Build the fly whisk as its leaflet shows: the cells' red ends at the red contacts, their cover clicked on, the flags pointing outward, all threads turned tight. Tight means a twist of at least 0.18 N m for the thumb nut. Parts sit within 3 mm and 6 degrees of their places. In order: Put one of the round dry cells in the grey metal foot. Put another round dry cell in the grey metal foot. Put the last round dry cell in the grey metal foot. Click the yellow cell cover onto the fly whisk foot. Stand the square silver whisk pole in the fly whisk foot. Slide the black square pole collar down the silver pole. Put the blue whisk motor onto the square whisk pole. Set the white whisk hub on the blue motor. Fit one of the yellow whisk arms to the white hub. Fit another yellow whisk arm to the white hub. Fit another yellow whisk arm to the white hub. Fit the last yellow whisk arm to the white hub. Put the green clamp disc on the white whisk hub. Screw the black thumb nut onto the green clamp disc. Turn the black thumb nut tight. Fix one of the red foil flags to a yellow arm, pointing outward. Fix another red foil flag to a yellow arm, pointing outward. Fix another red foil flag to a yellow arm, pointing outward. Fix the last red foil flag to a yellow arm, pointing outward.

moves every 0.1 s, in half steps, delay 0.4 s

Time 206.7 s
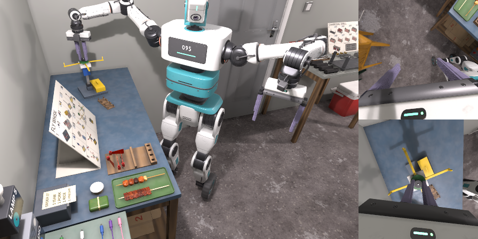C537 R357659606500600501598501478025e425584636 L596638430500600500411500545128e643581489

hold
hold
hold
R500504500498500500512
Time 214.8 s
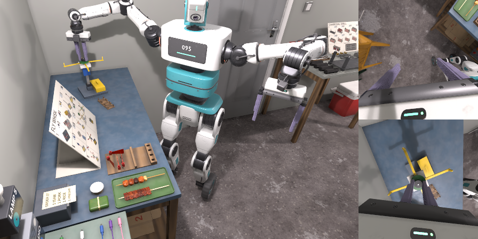C537 R357660606500600500597500477027e425584636 L596638430500600500411500545128e643581489

hold
R500500500500502500500
hold
R500500500500500500510
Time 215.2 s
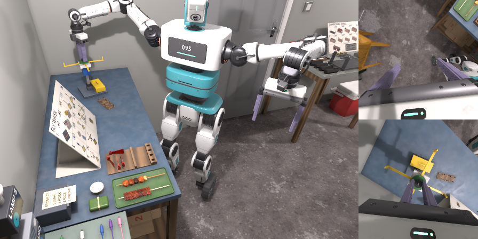C537 R357660606500600500573500431027e425582635 L596638431500600500411500545128e643581489

hold
hold
hold
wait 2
R500500500500496500500
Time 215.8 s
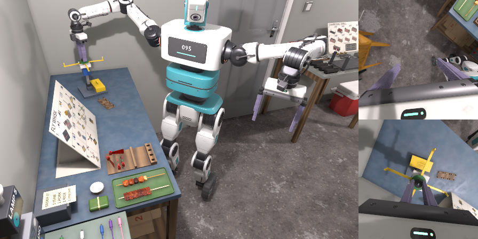C537 R357660606500600500571500430028e425582636 L596638431500600500411500545128e643581489

R500500500500472500500
R500500500500442500500
R500500500500414500500
R500500500500396500500e499518506
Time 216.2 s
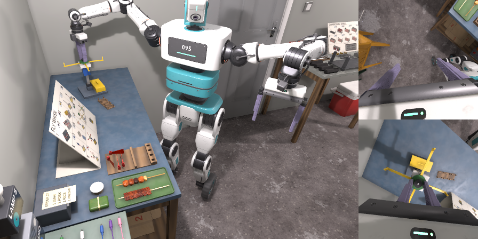C537 R357660606500600500572500431037e425582636 L596638431500600500411500545128e643581489

R500500500500390500500
R500500500500388500500
R500500500500388500500e497516504
R500500500500388500500
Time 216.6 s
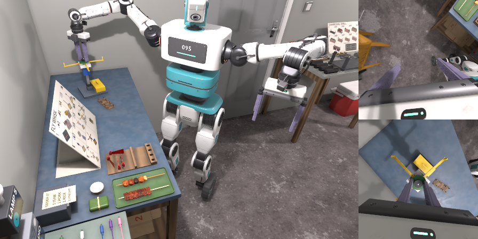C537 R357660606500600500599500484037e425585636 L596638431500600500411500545128e643581489

R500500500500388500500
R500500500500388500500e499514504
R500500500500386500500
R500500500500386500500
